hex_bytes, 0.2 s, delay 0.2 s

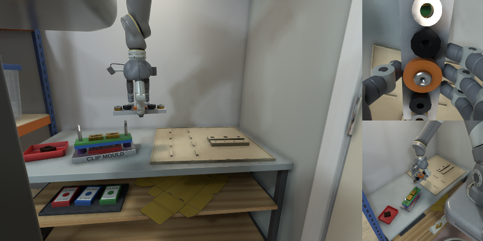R -153 123 659, -1 100 2, -28 -2 96, 49, tips 0 -37 175, 30 35 177, 0 35 178, -30 35 178. Camera 292, 0 25 97, 100 -1 0

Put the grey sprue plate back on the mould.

9D980B8018007FC79FC5E800800800800800800800800800800800800
